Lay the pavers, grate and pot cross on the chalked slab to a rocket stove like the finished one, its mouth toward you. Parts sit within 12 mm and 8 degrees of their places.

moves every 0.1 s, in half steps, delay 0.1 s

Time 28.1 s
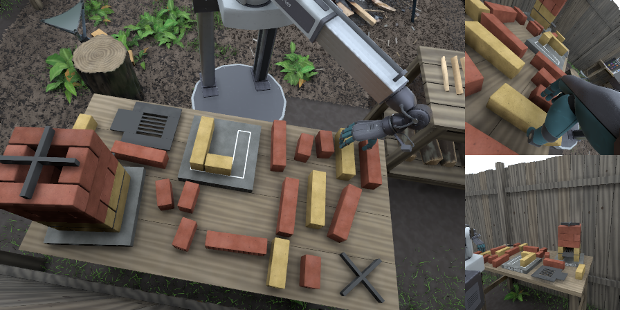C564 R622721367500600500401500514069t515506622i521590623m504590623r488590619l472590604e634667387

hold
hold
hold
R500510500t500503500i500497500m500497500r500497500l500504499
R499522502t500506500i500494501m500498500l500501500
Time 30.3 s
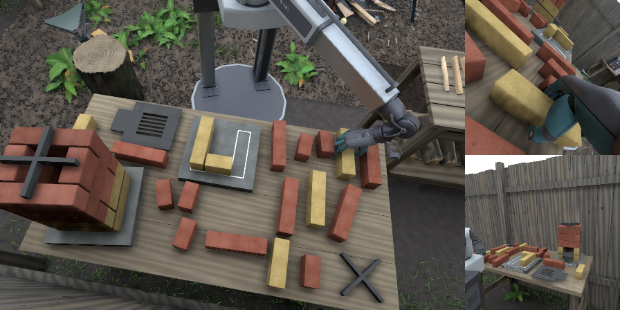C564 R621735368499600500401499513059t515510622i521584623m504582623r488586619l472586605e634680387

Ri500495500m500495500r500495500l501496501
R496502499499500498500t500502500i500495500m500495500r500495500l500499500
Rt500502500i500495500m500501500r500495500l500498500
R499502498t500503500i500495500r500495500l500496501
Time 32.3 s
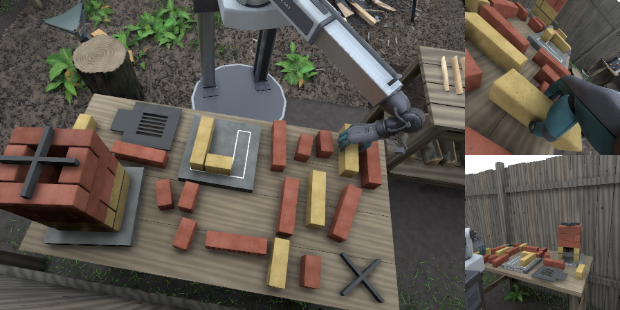C564 R620724368501600500401501513044t517516622i520575623m504575623r487575619l472575608e632672387

R467386499
R452398499t500535487m501490497r501496500l501499500
R434412500
R418432497
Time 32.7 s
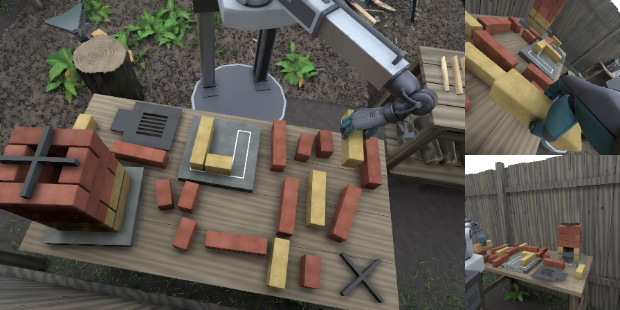C564 R612701368501600500401501513044t516516622i520575623m504575623r488575619l472575608e626652388

R403454497500502500500t500535488r500495499l500498500
R397478497
R394498499l500497500
R394514499l500496500
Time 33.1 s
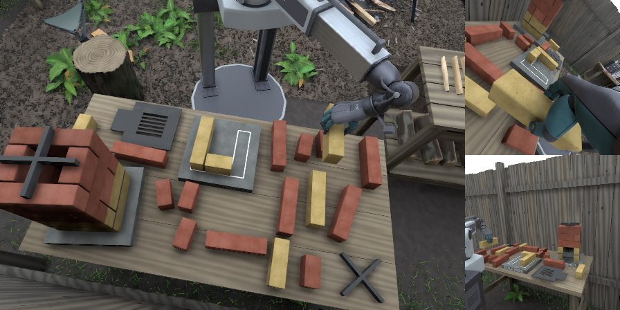C564 R591695367501600500401501514044t516516622i520575623m504575623r487575619l472575607e607644388

R397524497501502502500
R399528498l500498500
R399532498l501500500
R401532498
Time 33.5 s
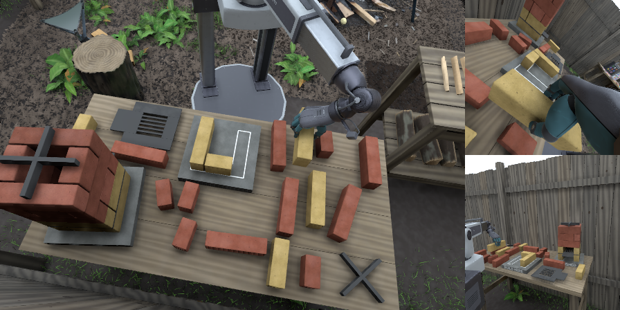C564 R568702367500600501401500515044t516516622i520575623m504575623r487575619l472574607e587649389

R399534498
R401532496r501496500l500497500
R401534496500502500500
R403532497
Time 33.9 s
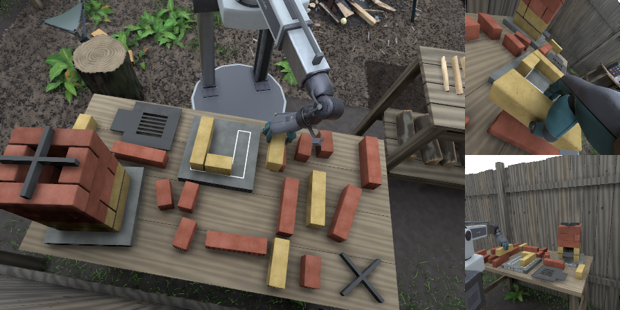C564 R546711366501600501401500515044t516516622i520575623m504575623r488575619l473574607e568657389

R411528499t499535487r500495499l500499500
R423522499
R442516498
R461508499
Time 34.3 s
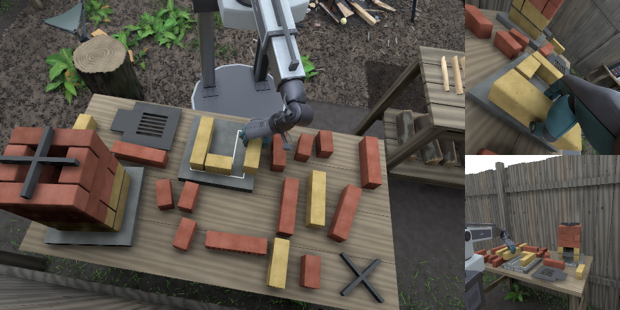C564 R527719366501600501401500516044t516516622i520575623m504575623r488575619l472575607e552664389

R482498499
R494494500
hold
hold
hold
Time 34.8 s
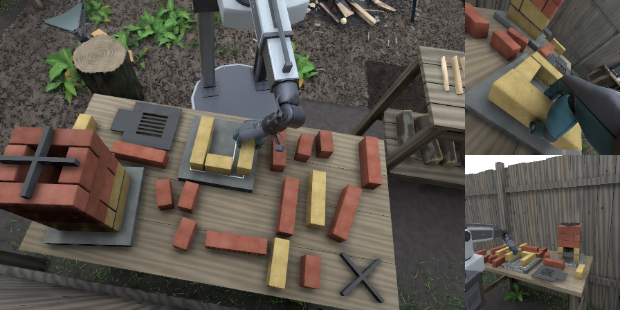C564 R523720366500600501401500516044t516516622i520575623m504575623r487575619l472575607e548666389

hold
hold
R500490500
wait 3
R489502501498500499500
R480512503
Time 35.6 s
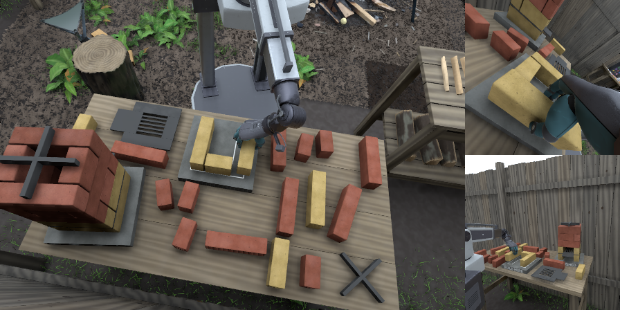C564 R523720366500600500401500516044t516516622i520575623m504575623r487575619l472575607e548666389

R478516504
R480512503498498499500
R487508501
R493502502
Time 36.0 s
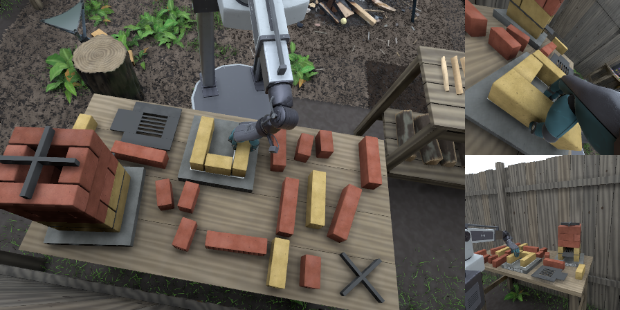C564 R519725366501600499401501515044t516516622i520575623m504575623r487575619l472575607e544669391

Rt499535488l499498501
hold
hold
Rt492495500i500508500m500512501r500514500l501506499
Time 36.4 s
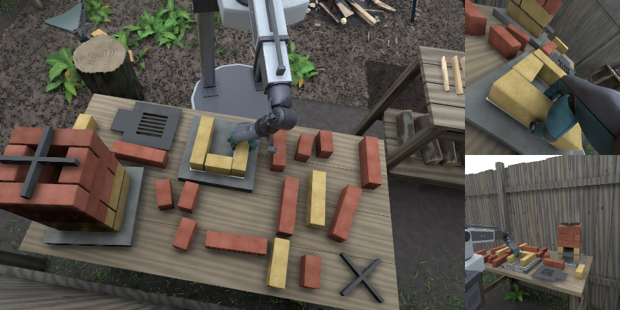C564 R519726366501600499401501515044t515516622i520575623m504575623r487575619l471575608e543671391

Rt492493500i499514500m500514502r501514500l502505499
Rt494493500i499514499m501514501r502514500l503505499
R498508499t498492499i499514498m500513499r500512499l502505498
Rt498492499i501510498r499508500l500506498
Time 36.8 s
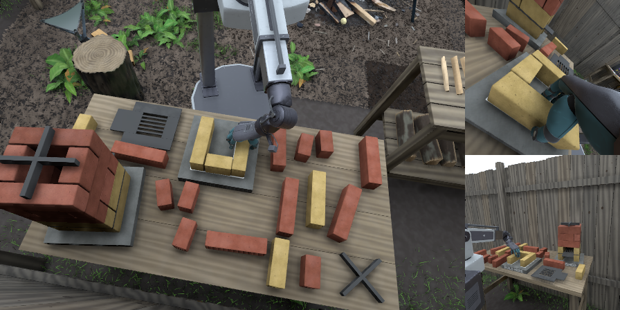C564 R519725366501600499401501515065t508509622i519588623m505589624r489589620l474581606e543670391

Rt498492499i501505499m499504499l498507498
Rt498496500l498507498
Rt499498500i501499500l498507497
Rr500499500l498506498
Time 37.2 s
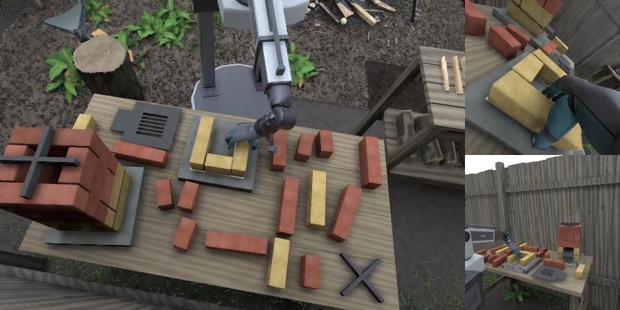C564 R518726366501600499401501515079t506501621i520595621m504595623r487596620l473589604e543671391

Rl499504498
Ri500499501l500501500
Ri500498501l500501500
Ri500499501
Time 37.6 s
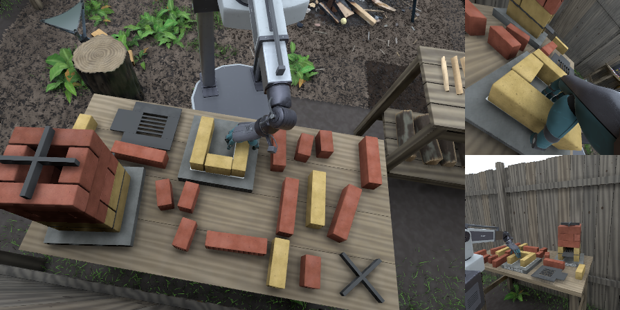C564 R518726366501600499401501515079t506501621i521594622m504595623r488595620l472594602e543671391

Ri500501500
hold
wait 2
R501488498t509502501i500496501m500497500r500497500l501497501
R499472498t509505501i500493502m500494500r500493500l501494502
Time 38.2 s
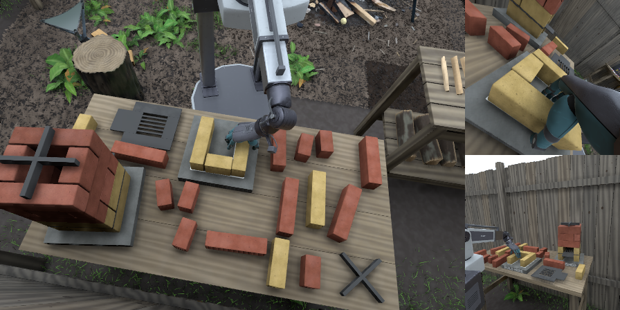C564 R518726366501600499401501515079t506501621i521594622m504595623r488595620l471595602e543671391

R496452501t508509500i500490501m500491500r500490500l501492503
R488440505501504498500t503510500i500490501m500489500r500489500l500494502
R465436513498514493500t501509500i500489500m500489500r500489500l500494502
R439440524497522489500t500507500i500490500m500489500r500489500l500493502
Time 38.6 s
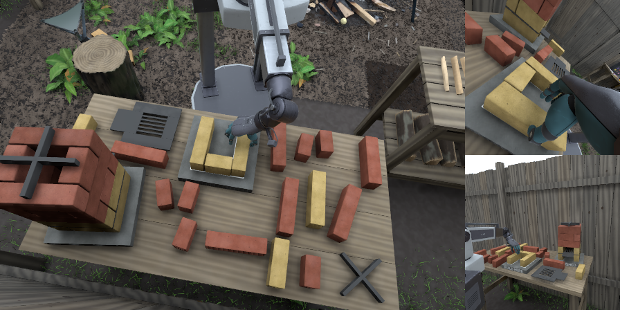C564 R516715367502600498402502518058t515510622i521583623m504584623r488584620l472586605e542662391

R420460531496528486500t500506500i500492500m500489500r500489500l500492502
R413482535494530486500t500506500i500492500m500489500r500489500l500491502
R412498537492532485500t500506500i500493500m500494500r500495500l500490501
R412506537492532485500t500507500i500493500m500494500r500495500l500495501
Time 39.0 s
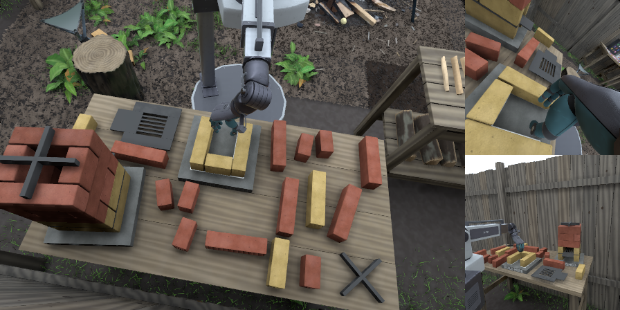C564 R499707374512599492408514538038t515518622i521572623m504570623r488570620l472576607e524652395

R412510537489532487500t500508500l500495500
R413510535489532487500t500504500l500496500
R412510537489532487500t500505500
R414510538489532488500
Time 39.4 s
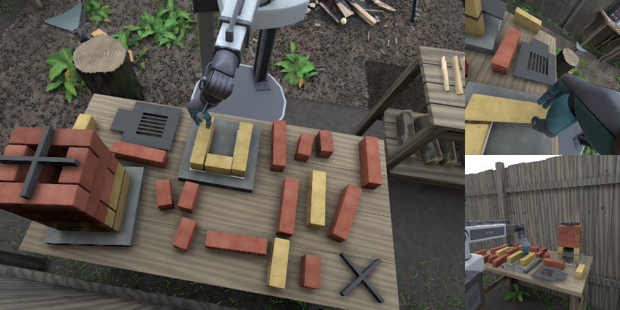C564 R480709382520596480423528557026t515525622i521566623m504566623r488567620l473569608e503652403

R416510538488532490500
R417510536488532492500
R414512538486532492500
R414512538486532492500
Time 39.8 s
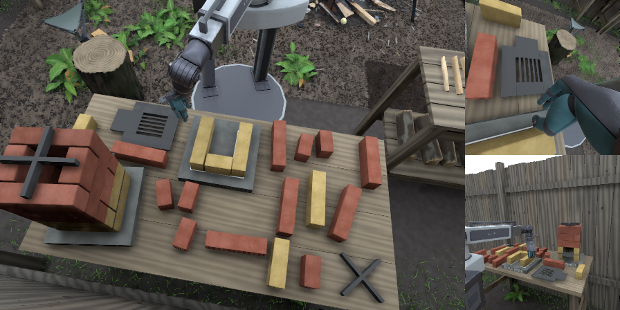C564 R461711391521591465442541571023t515528622i521566623m504566623r488566620l473568608e483652412

R417510536485530494500
R417510536485532494500
R419510537485532496500
R417510536484532497500
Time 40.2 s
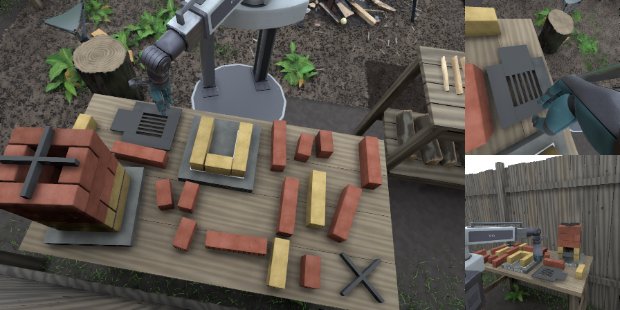C564 R441714399517585450463553577023t515528622i521566623m504566623r488566620l473568608e464654422

R419510537484532497500
R419512537484532497500
R419512537484532499500
R417512536483532501500
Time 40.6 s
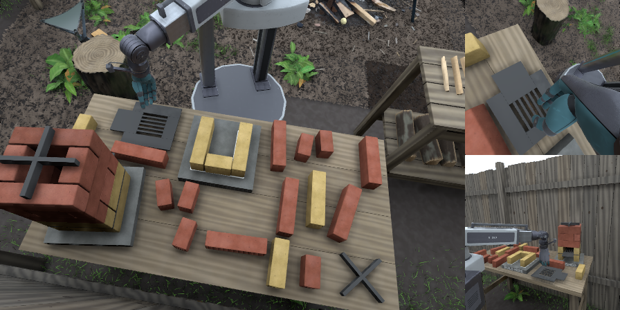C564 R422716407505577436483563576023t515528622i521566623m504566623r488566620l473568608e449656434

R419510535483532501500
R419512535483532501500
R419520537484532504500
R424532534486530504500
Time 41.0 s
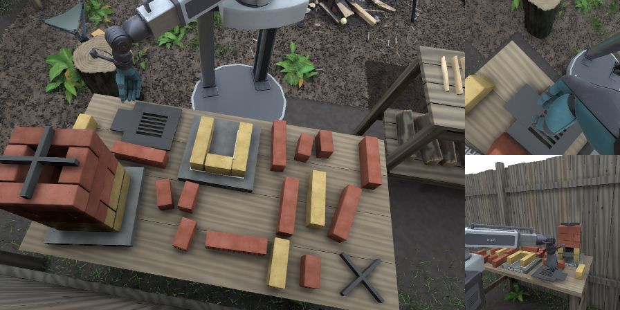C564 R403718415488568427501573568023t515528622i521566623m504566623r488566620l473568608e435660445

R443548525488524505500
R465558515493516504500
R486552506
R498540501
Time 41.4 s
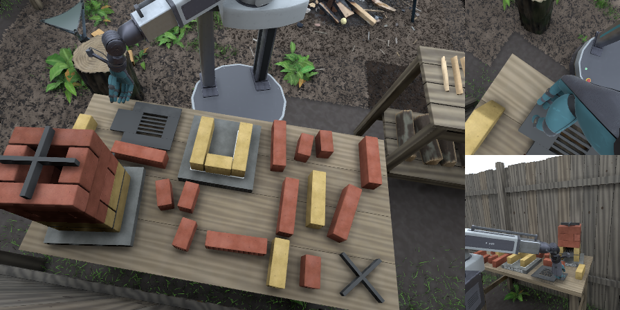C564 R391729420475561425509579561023t515528622i521566623m504566623r488566620l473568608e427670451

R502520499
R502506499
hold
hold
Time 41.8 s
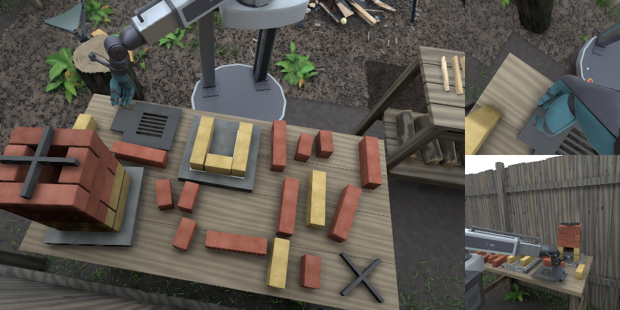C564 R391733420474561425509578561023t515528622i521566623m504566623r488566620l473568608e426675451

R501498498500502500500
hold
R502500499
R502506499
R502510499
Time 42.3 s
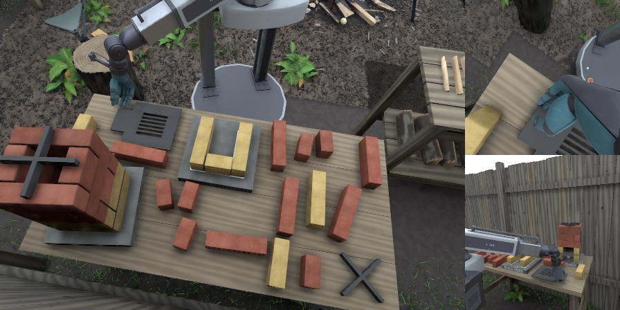C564 R391733420474561426510578561023t515528622i521566623m504566623r488566620l473568608e426675451

R502510499
R502508501
R502508501
R502510499
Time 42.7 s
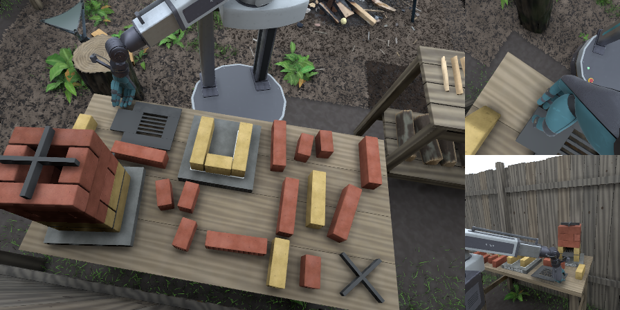C564 R391735420474561426510578561023t515528622i521566623m504566623r488566620l473568608e426676451

R501510498
R501510498
R501510498
R501508498
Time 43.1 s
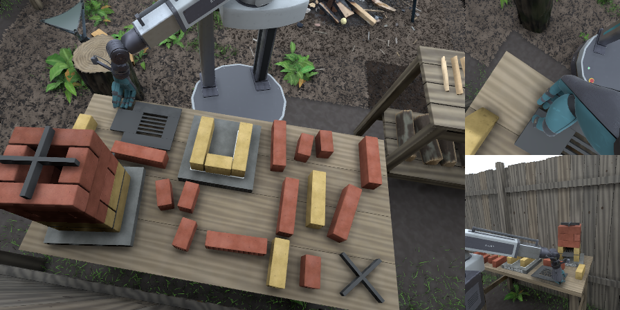C564 R391738420474561426510578561023t515528622i521566623m504566623r488566620l473568608e426678451

R502508501
R502510501
R501510498
R501510498
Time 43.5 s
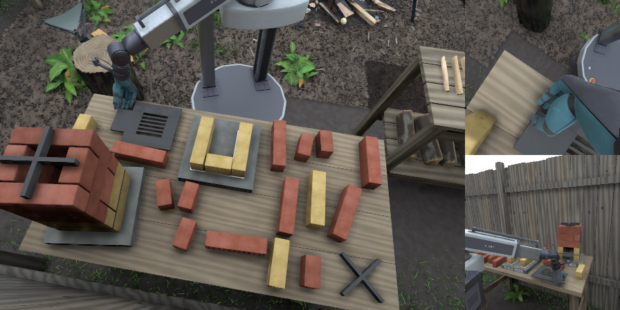C564 R391740420474561426510578561023t515528622i521566623m504566623r488566620l473568608e426680451

R501500498m500501500
Ri500502500
Rr500501500
hold
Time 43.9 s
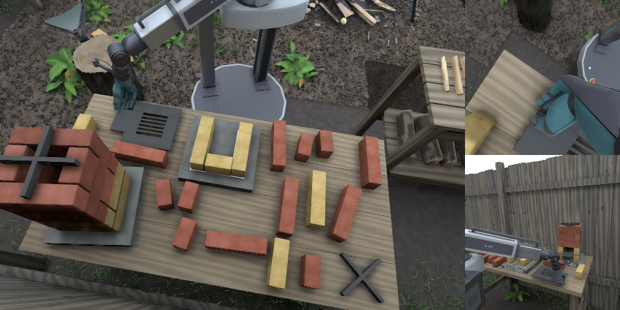C564 R391741420474561426510578561022t515528622i521565623m504565623r488566620l473568608e426681451

Rm500502501
hold
Rm500502500
R502500494
R501500488m500503500
R499500483
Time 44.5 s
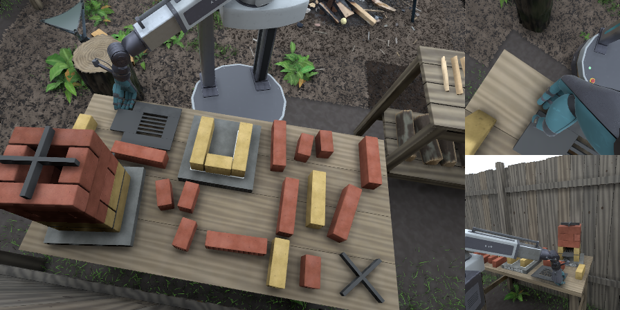C564 R391740420474561426510578561022t515529622i521566623m504565622r488566619l473568608e426681451

R497500480
R499500483m500502501
R500500485
R501496490497500503500
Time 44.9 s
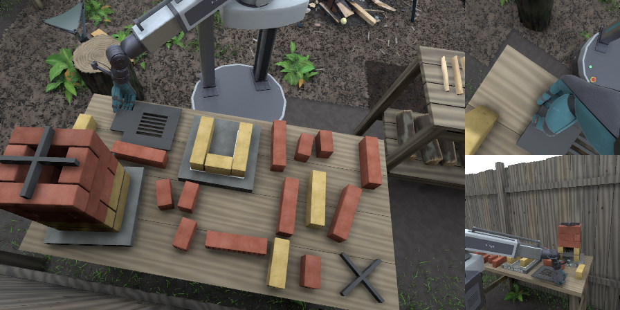C564 R391740417474562426510578561023t515529622i521566623m504566622r488567619l473568608e426681448

R500488494496498505500
R502482494492496506500i500499500m500501501
R504478495489492509500i500498500
R507474498485484508500i500497500r500495499l500498500
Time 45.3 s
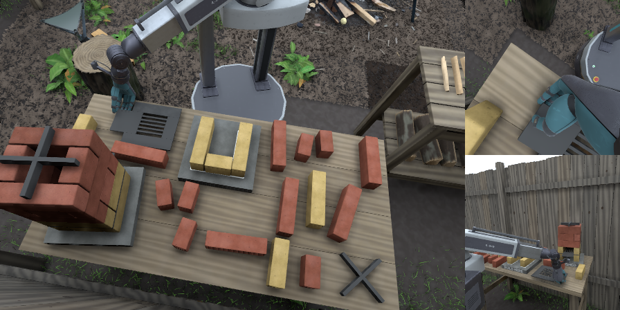C564 R391739415473558423506580559026t515529622i521568623m504570624r487570620l472570608e427680448

R511470497484476506500m500495499r500494499
R514468494486470506500i499497499m501494498r500492498l500498500
R519468491488468505500i499497499m501493498r501491498l500499500
R522470490493464504500m501492498r501490497
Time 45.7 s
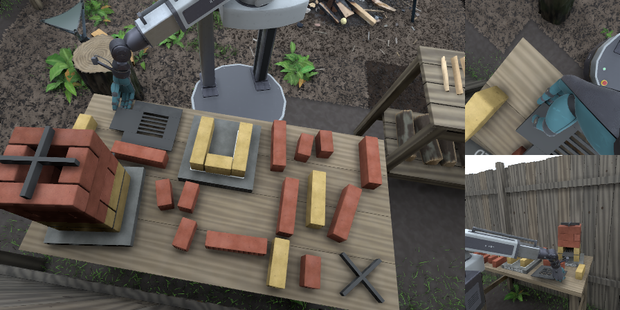C564 R393733414484548414492586550026t515528622i522567623m504571625r487572621l473568608e428678454

R520472489496462505500l500501500
R520474489500464506500m500493498r501490497
R520474487502464509500m500494498
R518470487504464509500m499494498r501491498
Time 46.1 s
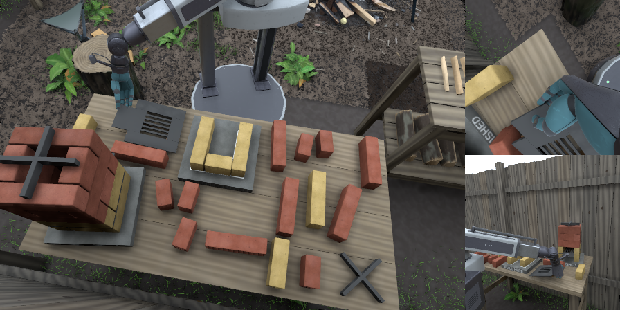C564 R398727411506545411475587542023t515528622i521565623m505567624r487568620l473568608e427675456

R518468489506464508500m499495498
R520468489510464507500i500501500
R520466487510466507500r501492498
R525464486512466508500
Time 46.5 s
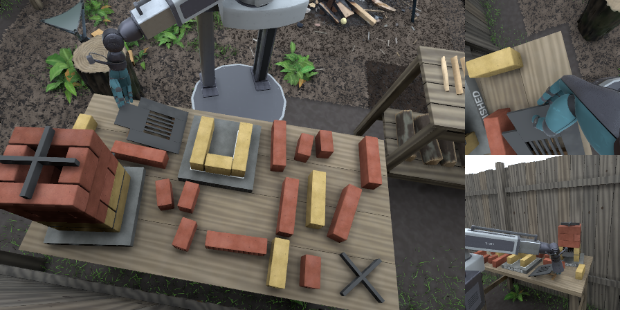C564 R402721409527551418458583537022t515528622i521565623m503566623r487567620l473569608e426669453

R527464487512466510500m501496498
R531464486514468510500
R536462483516468511500r501492497
R540462483516468509500
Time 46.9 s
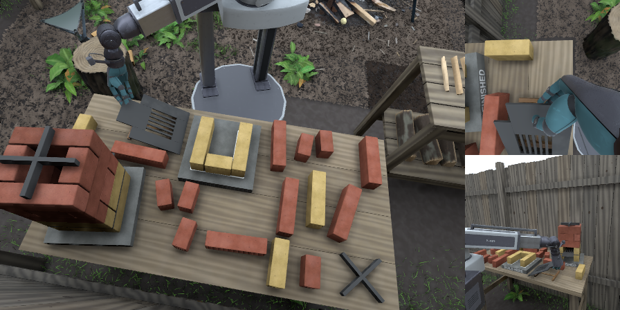C564 R408714407542560432443576532023t515529622i521566623m504566622r487567620l473569608e427660448

R542460483518468509500
R546460484519470512500
R551462483521472512500
R553464484522476510500m500497499
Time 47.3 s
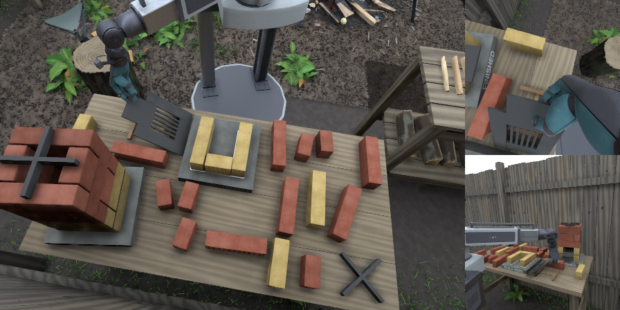C564 R417707405550572452429566526022t515529622i521566623m504565622r488566619l473569608e434651439

R553466484520480510500
R553466484516484511500m500497500r501493498
R553468484514486510500m500498500
R550472485512488508500
